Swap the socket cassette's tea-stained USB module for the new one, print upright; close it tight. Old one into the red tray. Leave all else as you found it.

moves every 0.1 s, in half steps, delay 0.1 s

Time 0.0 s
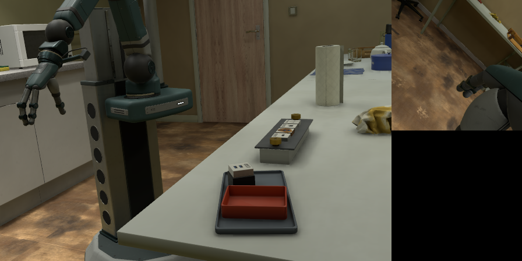C514 R399546505501600500459500409096t515488623i521606624m504606625e437447601

hold
B500500497
B500500488
B500500475
B500500462
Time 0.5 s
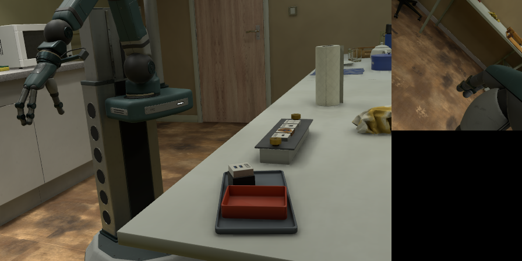C514 R395546506501600500456500410096t515488623i521606624m504606625e436447601

R497500500 B500500451
B500500440
B500500432
B500500426
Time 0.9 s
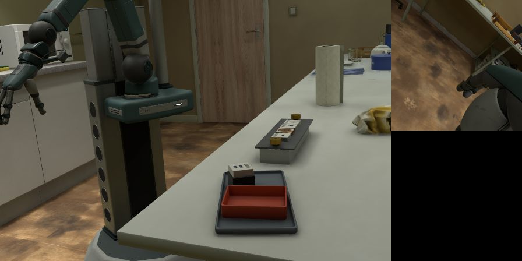C514 R372546516501600500440500420096t515488623i521606624m504606625e431447602

B500500421
R499500502 B500500418
B500500418
B500500419
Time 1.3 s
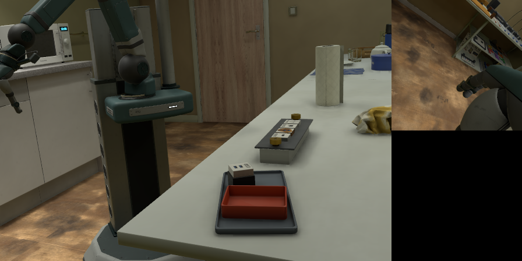C514 R347546533501600499423500436096t515488623i521606624m504606625e424447604

B500500423
B500500428
B500500436
R500500500 B500500445
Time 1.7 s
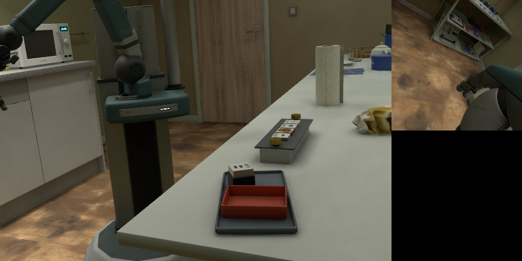C514 R331546551500600499413500450096t515488623i521606624m504606625e418447607

B500500456
B500500468
R500500500 B500500481
R500500498 B502500493
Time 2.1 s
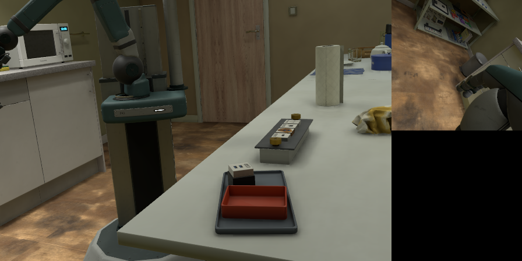C514 R323546561500600499409500459096t515488623i521606624m504606625e416447608

R502500498 B509500499
B523500501
B538500501
B550500501
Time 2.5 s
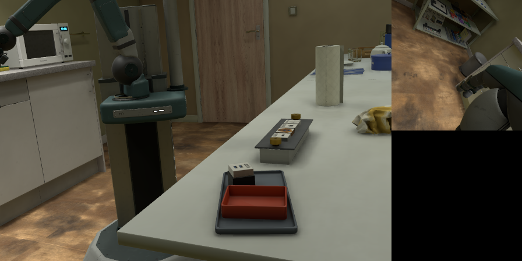C514 R324546550500600499409500459096t515488623i521606624m504606625e416447600

B558500500
B563500500
B564500500
B562500500
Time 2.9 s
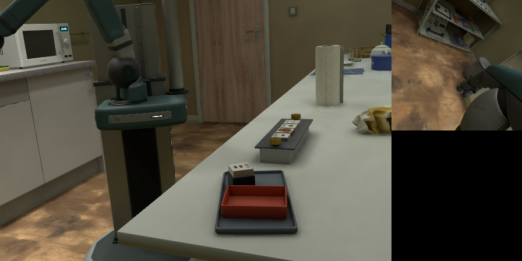C514 R325546528500600499409500459096t515488623i521606624m504606625e417447575

B555500500
B545500500
B531500500
B517500500
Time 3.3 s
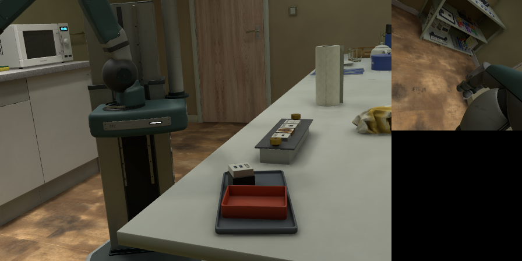C514 R326546509500600499409500459096t515488623i521606624m504606625e418447556

R500498502 B505500504
B500500514
B499500528
R502500496 B500500543
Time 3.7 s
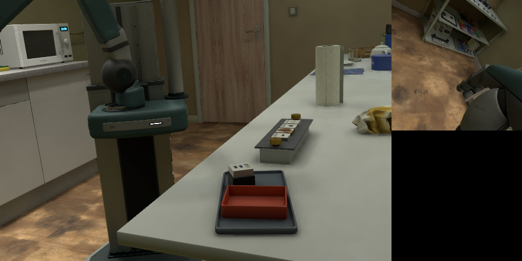C514 R329546502500600499411500455096t515488623i521606624m504606625e419447554

B500500555
B500500565
B500500572
B500500578
